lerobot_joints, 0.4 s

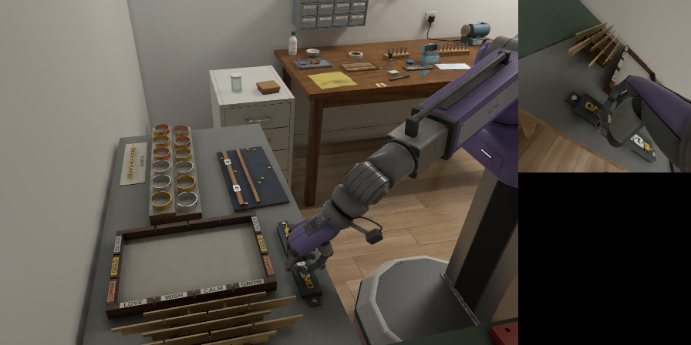R joints -29 79 76 -21 -47 36, 636 289 23, 0 0 -100, 100 6 0, 0, tips 18 38 104, 20 54 103, 7 34 79, -8 29 72, -17 31 64. Torso joints 683. Base. Camera 808 822 652, -12 -82 -56, -99 15 -1
{"j1.pos": -29.2, "j2.pos": 78.7, "j3.pos": 75.9, "j4.pos": -21.1, "j5.pos": -46.7, "j6.pos": 36.1, "grip.pos": 0, "thumb_x.pos": 18.1, "thumb_y.pos": 37.9, "thumb_z.pos": 104.1, "index_x.pos": 20.0, "index_y.pos": 54.1, "index_z.pos": 102.9, "middle_x.pos": 6.7, "middle_y.pos": 33.9, "middle_z.pos": 79.3, "ring_x.pos": -8.2, "ring_y.pos": 29.5, "ring_z.pos": 71.8, "little_x.pos": -17.2, "little_y.pos": 31.4, "little_z.pos": 63.6, "t1.pos": 683.5, "forward.pos": 0.0, "left.pos": 0.0, "turn_left.pos": 0.0}

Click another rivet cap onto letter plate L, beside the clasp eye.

{"j1.pos": -29.2, "j2.pos": 77.8, "j3.pos": 77.3, "j4.pos": -21.4, "j5.pos": -45.8, "j6.pos": 36.5, "grip.pos": 0, "thumb_x.pos": 18.1, "thumb_y.pos": 38.8, "thumb_z.pos": 102.2, "index_x.pos": 20.4, "index_y.pos": 51.5, "index_z.pos": 101.4, "middle_x.pos": 6.6, "middle_y.pos": 34.0, "middle_z.pos": 79.3, "ring_x.pos": -8.4, "ring_y.pos": 29.6, "ring_z.pos": 71.5, "little_x.pos": -16.5, "little_y.pos": 31.6, "little_z.pos": 64.1, "t1.pos": 683.5, "forward.pos": 0.1, "left.pos": 0.1, "turn_left.pos": 0.0}
